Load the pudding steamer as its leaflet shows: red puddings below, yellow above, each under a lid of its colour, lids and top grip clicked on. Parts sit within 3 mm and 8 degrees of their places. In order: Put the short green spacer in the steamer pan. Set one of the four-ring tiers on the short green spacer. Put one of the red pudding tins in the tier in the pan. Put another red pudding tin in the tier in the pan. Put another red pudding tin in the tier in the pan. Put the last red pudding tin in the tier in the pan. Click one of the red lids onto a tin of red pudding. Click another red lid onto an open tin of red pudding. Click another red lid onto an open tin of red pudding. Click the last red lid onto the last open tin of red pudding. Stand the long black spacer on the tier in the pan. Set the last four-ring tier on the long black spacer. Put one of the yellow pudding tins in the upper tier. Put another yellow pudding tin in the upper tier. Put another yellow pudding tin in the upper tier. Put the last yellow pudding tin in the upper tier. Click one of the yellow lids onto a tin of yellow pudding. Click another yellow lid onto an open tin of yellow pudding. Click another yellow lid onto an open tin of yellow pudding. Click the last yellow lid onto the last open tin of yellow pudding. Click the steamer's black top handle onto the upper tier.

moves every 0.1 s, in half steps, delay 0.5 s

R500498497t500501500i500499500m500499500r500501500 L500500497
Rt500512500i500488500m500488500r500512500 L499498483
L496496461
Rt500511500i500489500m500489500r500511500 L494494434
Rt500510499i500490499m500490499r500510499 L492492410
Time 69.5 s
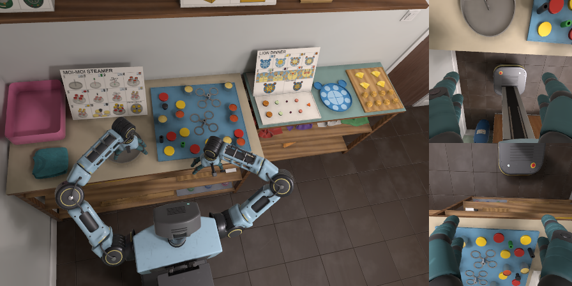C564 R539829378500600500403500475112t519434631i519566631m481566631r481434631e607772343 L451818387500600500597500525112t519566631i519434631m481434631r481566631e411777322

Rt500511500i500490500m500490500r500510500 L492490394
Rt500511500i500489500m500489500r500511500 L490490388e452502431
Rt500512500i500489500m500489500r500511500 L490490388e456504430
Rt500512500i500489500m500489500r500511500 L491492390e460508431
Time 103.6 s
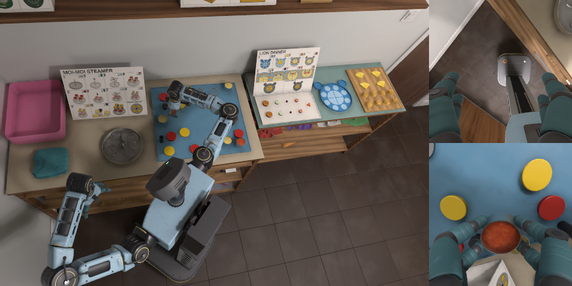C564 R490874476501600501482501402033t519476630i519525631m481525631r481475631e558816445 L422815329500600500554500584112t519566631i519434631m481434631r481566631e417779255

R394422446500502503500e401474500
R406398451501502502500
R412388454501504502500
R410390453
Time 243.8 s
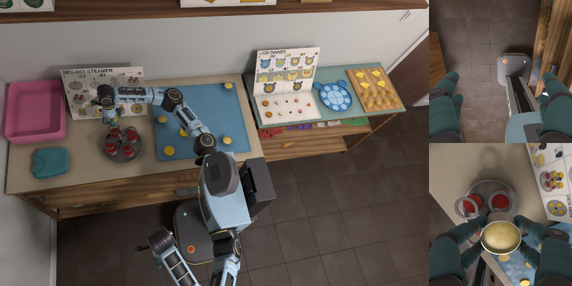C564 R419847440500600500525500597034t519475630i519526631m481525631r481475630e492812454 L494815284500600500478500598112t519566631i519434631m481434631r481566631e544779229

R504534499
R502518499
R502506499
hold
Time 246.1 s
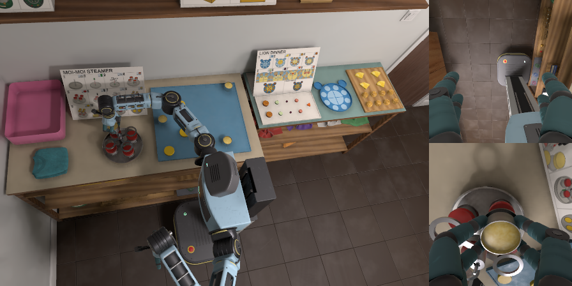C564 R416866440500600500524500597034t519475630i519526631m481525631r481475630e492817454 L494815284500600500478500598112t519566631i519434631m481434631r481566631e544779229

Rt500498500i500502500m500502500r500498500
Rt500496500i500504500m500504500r500496500
Rt500492500i500507500m500507500r500492500
Rt500492500i500508500m500508500r500492500
Ri500505500m500506500
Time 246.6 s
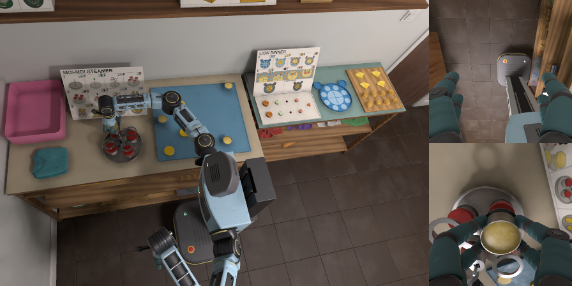C564 R417866440500600500524500597035t519475630i519526631m481526631r481474630e492817454 L494815284500600500478500598112t519566631i519434631m481434631r481566631e544779229

Rm500503500r500497500
R503486497
R504458499
R514426504500498500500
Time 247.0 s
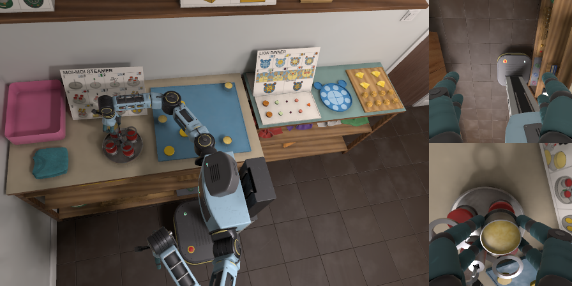C564 R416867441500600500524500597049t519468630i519533631m481532631r481468631e492817454 L494815284500600500478500598112t519566631i519434631m481434631r481566631e544779229

R530402511500494500500
R555416525500490500500
R585466538502484499500
R606516552500480497500
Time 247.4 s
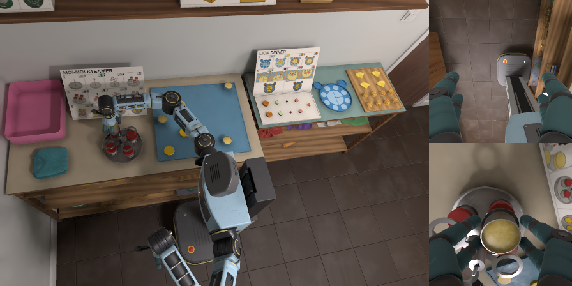C564 R417865440500600500524500597053t519465630i519535631m481535631r481465631e492817454 L494815284500600500478500598112t519566631i519434631m481434631r481566631e544779229

R619548557500476497500
R623558559499476498500
R623560556499476498500
R623560556499476498500e626498525
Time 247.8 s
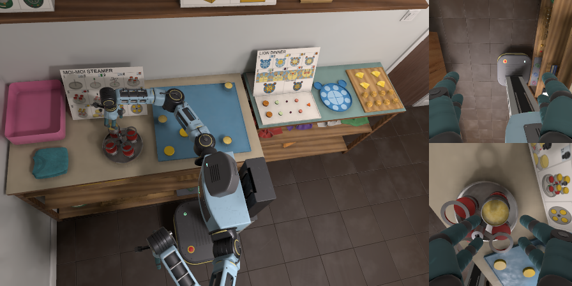C564 R424851444499600500519500598054t519465630i519535631m481535631r481465631e498814458 L494815284500600500478500598112t519566631i519434631m481434631r481566631e544779229

R623560556499476496500e622500512
R621560557497476497500e620504503
R620562556499476498500
R612556552499478498500
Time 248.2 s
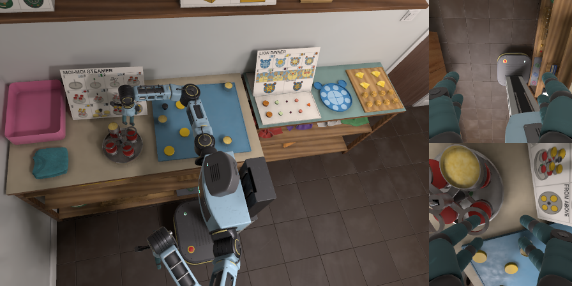C564 R444860454499600501505500600054t519465630i519535631m481535631r481465631e520814467 L494815285500600500478500598112t519566631i519434631m481434631r481566631e544779229

R597548544499482498500
R574534532500486497500
R541518518
R518506506
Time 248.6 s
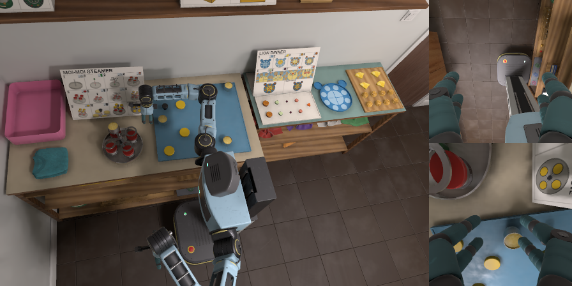C564 R464871464499600500491500600054t519465630i519535631m481535631r481465631e541814468 L494815284500600500478500598112t519566631i519434631m481434631r481566631e543779229

R506500500500500500500
hold
R502498499
R502506499
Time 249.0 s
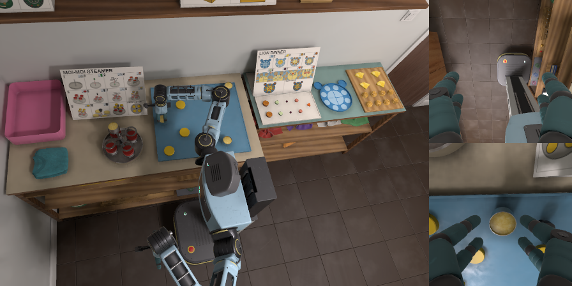C564 R478878471500600500481500598054t519465630i519535631m481535631r481465631e554813465 L494815284500600500478500598112t519566631i519434631m481434631r481566631e543779229

R501522502
R501540502
R501552502
R501552502e490510503
R502544499
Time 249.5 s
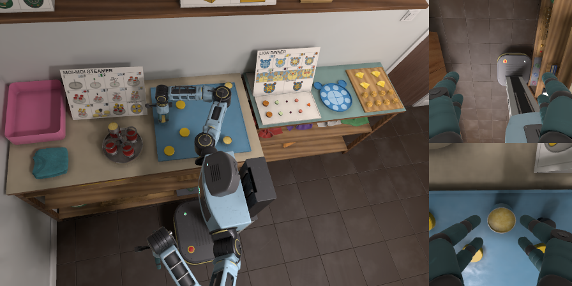C564 R479878471500600500481500598054t519465630i519535631m481535631r481465631e554813465 L494815284500600500478500598112t519566631i519434631m481434631r481566631e543779229

R502530499
hold
hold
hold
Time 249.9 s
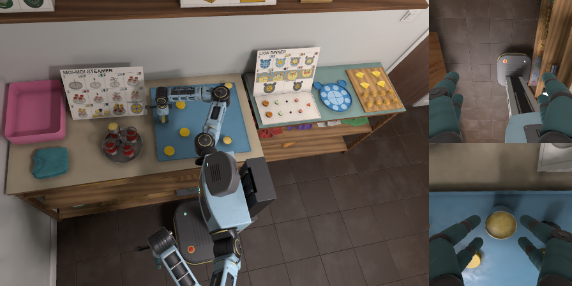C564 R478885471501600500481500598054t519465630i519535631m481535631r481465631e552813466 L494815284500600500478500598112t519566631i519434631m481434631r481566631e543779229

hold
Rt500511500i500489500m500489500r500511500
Rt500512500i500488500m500488500r500512500
Rt500511500i500488500m500488500r500512500
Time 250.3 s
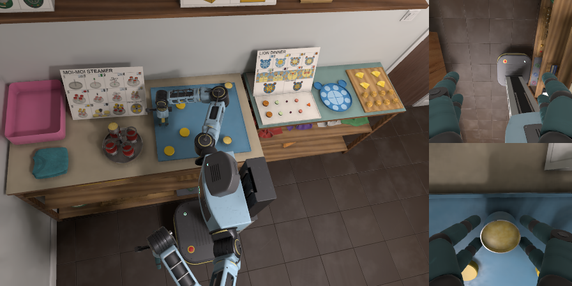C564 R478891472500600500481500598054t519465630i519535631m481535631r481465631e551814466 L494815284500600500478500598112t519566631i519434631m481434631r481566631e543779229

Rt499500500i500498500m500497500r500502500
Rt500505499i500490497m500490497r500509498
Rt500511496i500480493m500481493r500518494
Rt500513496i500480493m500480493r500520493
Rt500509498i500486496m500486496r500515496
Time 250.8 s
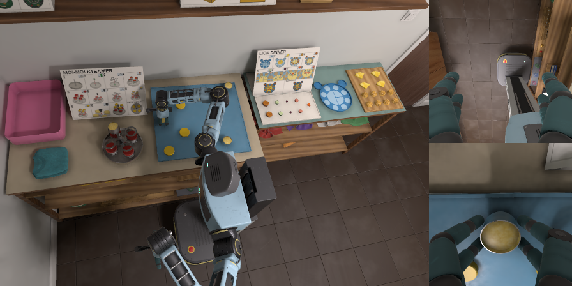C564 R478891471500600500481500598037t519474631i519527631m481527631r481473631e552814466 L494815284500600500478500598112t519566631i519434631m481434631r481566631e543779229

R499484496r500515496
R490456488500498500500
R468434472500492500500
R435430445500484500500
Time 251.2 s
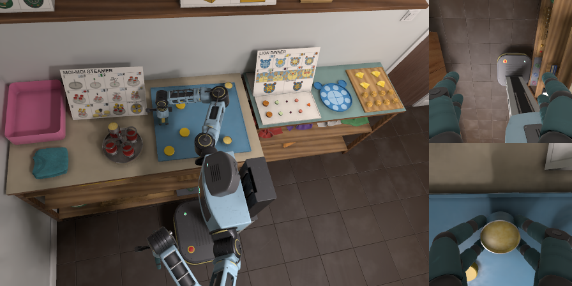C564 R478891472500600500481500598034t519474630i519525630m481525631r481474631e552814466 L494815284500600500478500598112t519566631i519434631m481434631r481566631e543779229

R411426423500478500500t499511497i500484495m500484495r500517495
R405412418500476500500t499512496i500481494m500481494r500520493
R413392424500476500500t499514496i500479493m500479493r500522492e407510508
R421378431500480500500
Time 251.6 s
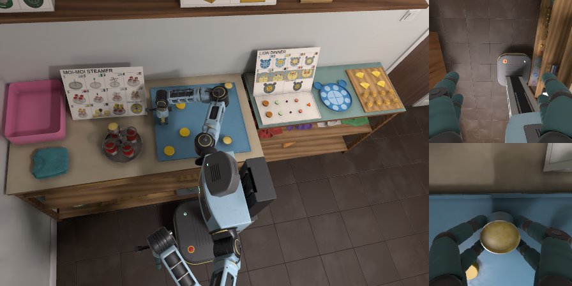C564 R477887471500600500481500598035t519474630i519525630m481525631r481474631e551814466 L494815285500600500478500598112t519566631i519434631m481434631r481566631e543779229

R423372434500480500500
R423370434500480500500
R417386429498478501500
R404416417498476501500
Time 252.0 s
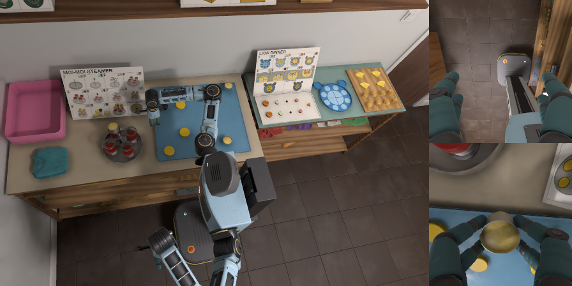C564 R463873459500600500469500595034t519475630i519525630m481525631r481475630e536814468 L494815284500600500478500598112t519566631i519434631m481434631r481566631e543779229

R392448406501472502500
R382474398501470502500
R388490401501472502500e379484424
R402496412500476503500e398486426
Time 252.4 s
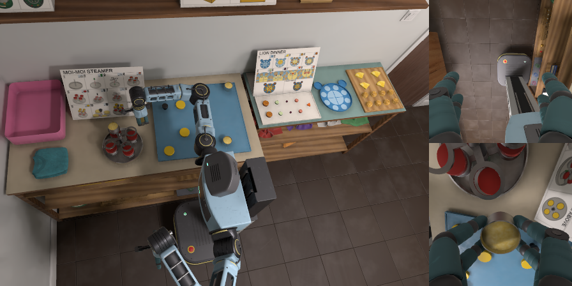C564 R449851447501600500457500590034t519475630i519525630m481525631r481475630e518814466 L494815285500600500478500598112t519566631i519434631m481434631r481566631e543779229

R429496437501482504500
R462498464
hold
R499500498501498502500
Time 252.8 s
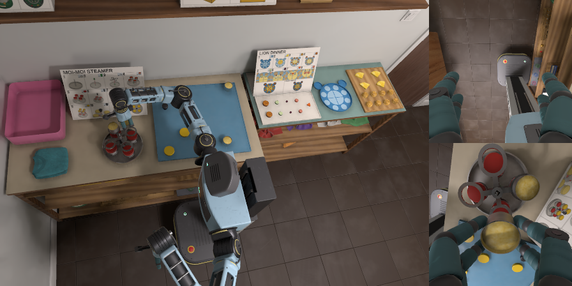C564 R430843432501600500443501582034t519475630i519525630m481525631r481475630e495812456 L494815284500600500478500598112t519566631i519434631m481434631r481566631e544779229

R501498502
hold
hold
R492526491
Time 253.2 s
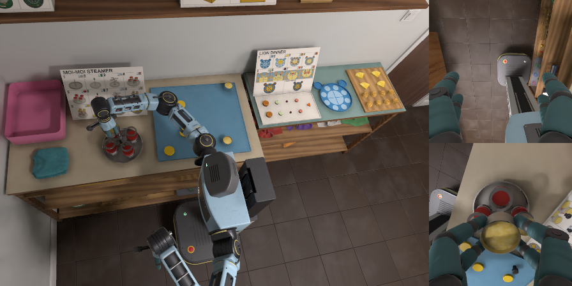C564 R418843421500600500435500576034t519475630i519525630m481525631r481475630e486811448 L494815284500600500478500598112t519566631i519434631m481434631r481566631e544779229

R484552484
R480562483498500501500
R484554484
R492548491
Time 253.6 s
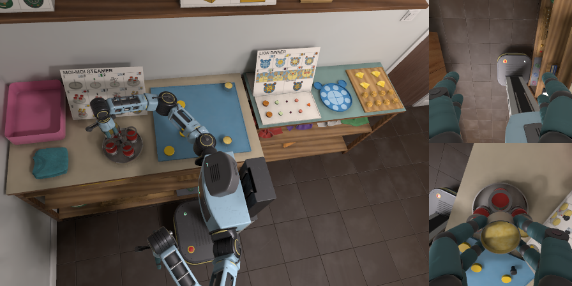C564 R418843421500600500435500576034t519475630i519525630m481525631r481475630e486811448 L494815284500600500478500598112t519566631i519434631m481434631r481566631e544779229

R499548496
R503544500
R503534500
R503520500
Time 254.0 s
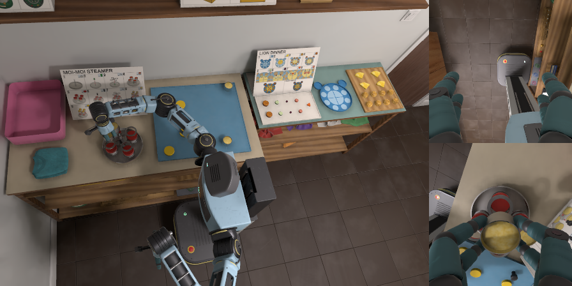C564 R415851419500600500435500576034t519475630i519525630m481525631r481475630e484814447 L494815284500600500478500598112t519566631i519434631m481434631r481566631e544779229

hold
hold
hold
hold
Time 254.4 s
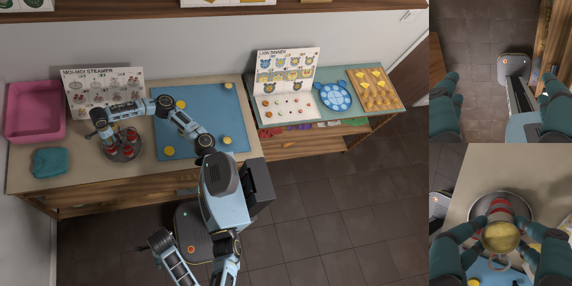C564 R414859418500600500435500576034t519475630i519525630m481525631r481475630e485816447 L494815284500600500478500598112t519566631i519434631m481434631r481566631e544779229

hold
hold
R504498499
hold
hold
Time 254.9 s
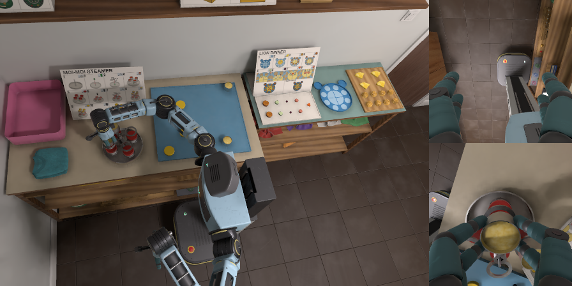C564 R414861418500600500435500576034t519475630i519525630m481525631r481475630e485817447 L494815284500600500478500598112t519566631i519434631m481434631r481566631e544779229

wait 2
R503502500
R504506499
R504510499
R503512497
R502512499
R502514499
R503512500
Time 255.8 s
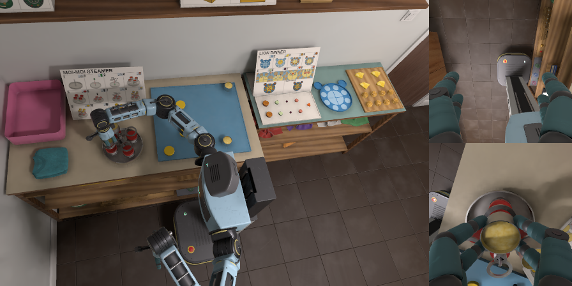C564 R415861418500600500435500576034t519475630i519525630m481525631r481475630e485817448 L494815284500600500478500598112t519566631i519434631m481434631r481566631e544779229

R503512500
R503510500
R502508499
hold
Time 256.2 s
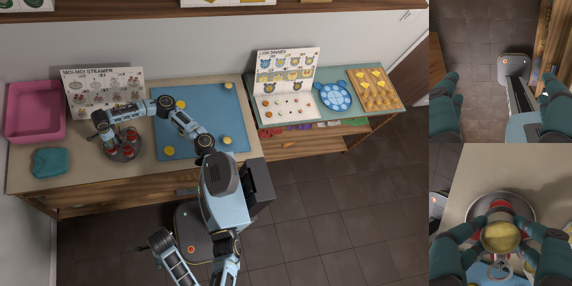C564 R415864418500600500435500576034t519475630i519525630m481525631r481475630e485818448 L494815284500600500478500598112t519566631i519434631m481434631r481566631e544779229

hold
hold
Rt500507498i500489497m500489497r500511497
Rt500499500i500499500m500500501r500499500
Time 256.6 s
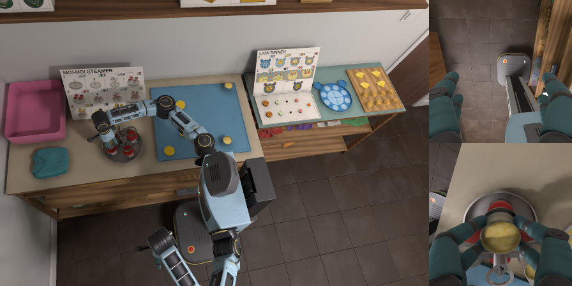C564 R415866418500600500435500576034t519475630i519525630m481525631r481475630e485818448 L494815284500600500478500598112t519566631i519434631m481434631r481566631e544779229

Rt500498500i500502500m500502500r500498500
Rt500496500i500504500m500504500r500496500
Rt500493501i500507500m500508500r500493501
Rt500492501i500508500m500508500r500492501
R504498499t500495500i500506500m500506500
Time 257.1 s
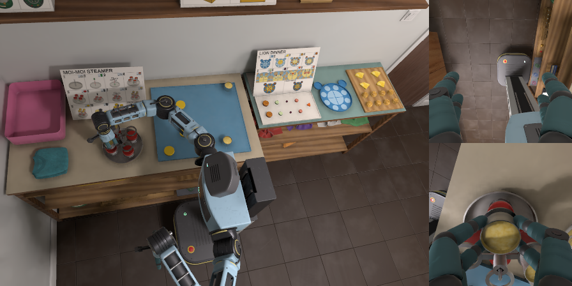C564 R415866418500600500435500576035t519475630i519525630m481525631r481475630e485818448 L494815284500600500478500598112t519566631i519434631m481434631r481566631e544779229

Rt500498500i500503500m500502500r500497500
R503480500
R505450503
R513416515e504472502
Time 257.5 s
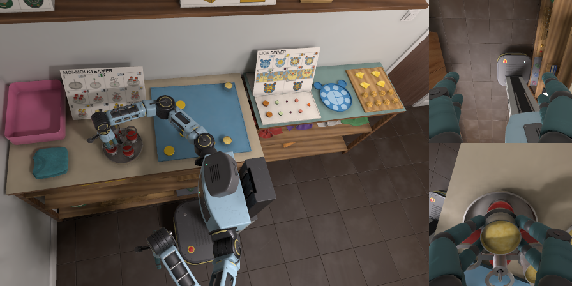C564 R415867418500600500435500576045t519469631i519531631m481531631r481469631e485818448 L494815284500600500478500598112t519566631i519434631m481434631r481566631e544779229

R526396533502498499500e515462511
R544404562500496500500e534470531
R564440595500492500500
R581474620500492500500
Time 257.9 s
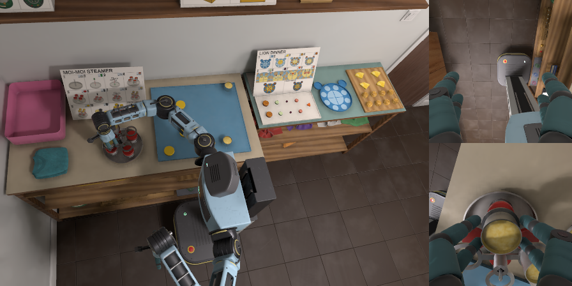C564 R415865418500600500435500576053t519465631i519535631m481534631r481465631e485818448 L494815284500600500478500598112t519566631i519434631m481434631r481566631e544779229

R588494632500490497500
R589500634500490497500
R591498633500490497500
R590498631502490499500
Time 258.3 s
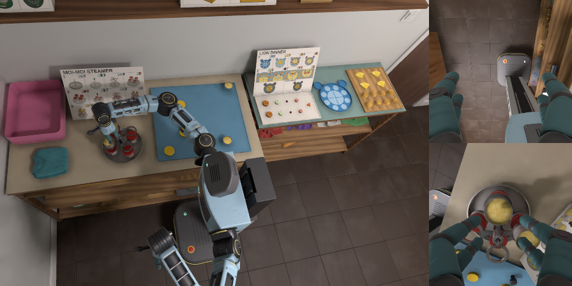C564 R419849425499600500434500575053t519465631i519535631m481534631r481465631e491813453 L494815284500600500478500598112t519566631i519434631m481434631r481566631e544779229

R591498633502492499500
R591500633502490499500
R591498633502490499500e577506516
R591498633502490499500e566508510
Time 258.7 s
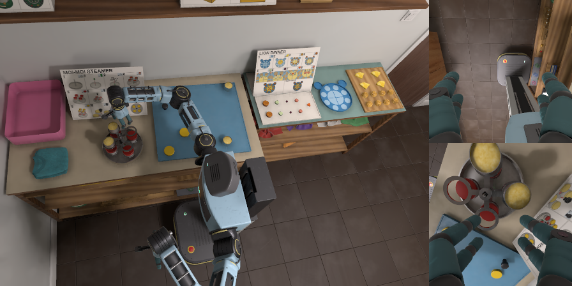C564 R433848447499600499429500571053t519465631i519535631m481534631r481465631e508814463 L494815285500600500478500598112t519566631i519434631m481434631r481566631e544779229

R590498631502492499500
R590506631502492499500
R589518627502492499500
R582544619502492499500
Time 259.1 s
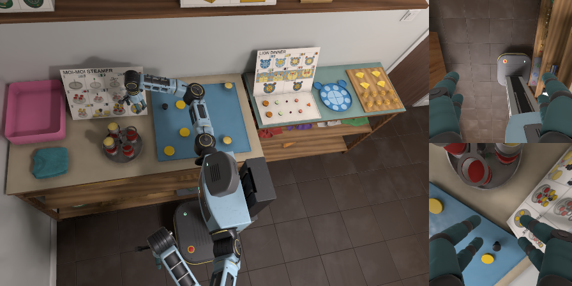C564 R448848470499600499425500566053t519465631i519535631m481534631r481465631e524814468 L494815284500600500478500598112t519566631i519434631m481434631r481566631e544779229

R572578604502492499500
R565604592504492499500
R559616586504494499500
R556610579503494500500
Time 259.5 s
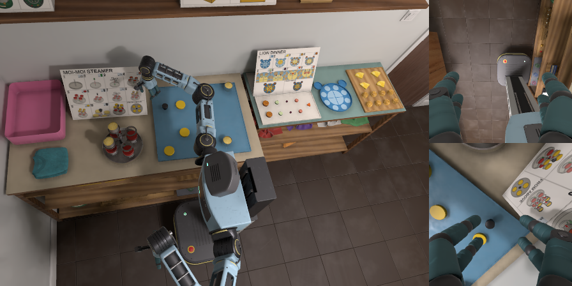C564 R463848493499600499422500562053t519465631i519535631m481534631r481465631e533815468 L494815284500600500478500598112t519566631i519434631m481434631r481566631e544779229

R548594567503496500500
R536566548
R522536526
hold
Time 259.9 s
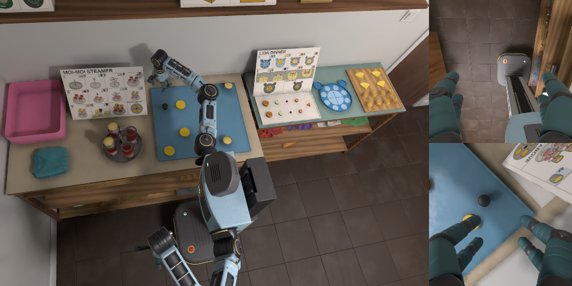C564 R475862511500600499419501558053t519465631i519535631m481534631r481465631e537815468 L494815285500600500478500598112t519566631i519434631m481434631r481566631e543779229

hold
hold
hold
B497500499
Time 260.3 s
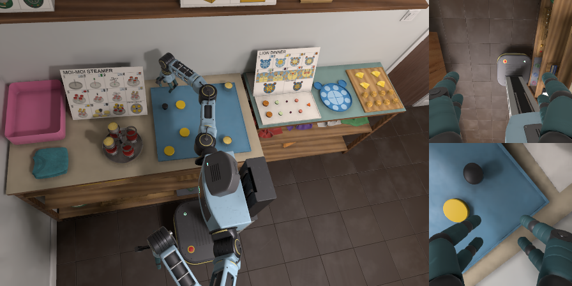C564 R482877522500600499417501556053t519465631i519535631m481534631r481465631e536817468 L494815285500600500478500598112t519566631i519434631m481434631r481566631e544779229

B488500495
B475500490
B461500484
B450500480
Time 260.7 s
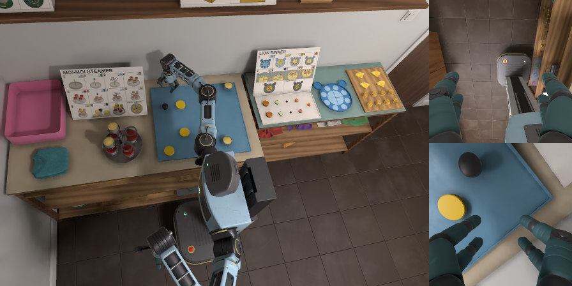C564 R483878523500600500417500556053t519465631i519535631m481534631r481465631e536817468 L494815284500600500478500598112t519566631i519434631m481434631r481566631e543779229

B442501477
B437501474
B435501473
B436501474
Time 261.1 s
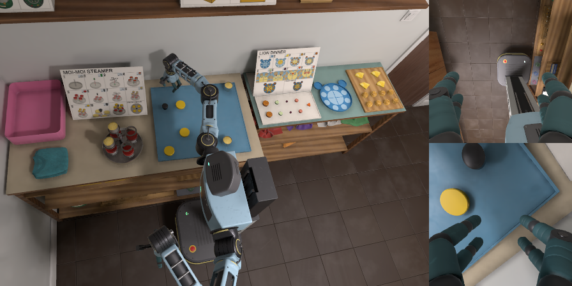C564 R492878526501600500419500558053t519465631i519535631m481534631r481465631e549817471 L498816287501600500480500598112t519566631i519434631m481434631r481566631e550779231

B440501476
B447501478
B456500482
B468500487
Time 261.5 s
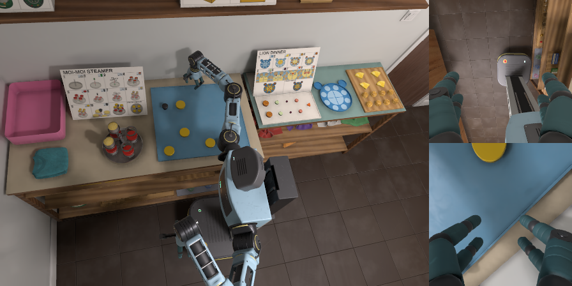C564 R530878535500600500423500564053t519465631i519535631m481534631r481465631e583817477 L520815297500600500487500599112t519566631i519434631m481434631r481566631e566779238

B482500493
hold
hold
hold
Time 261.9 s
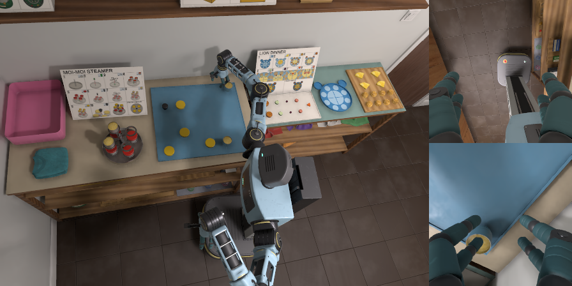C564 R567878542500600500427500569053t519465631i519535631m481534631r481465631e613817480 L541815305500600500494500600112t519566631i519434631m481434631r481566631e581779242

hold
hold
R513514497
R513532494
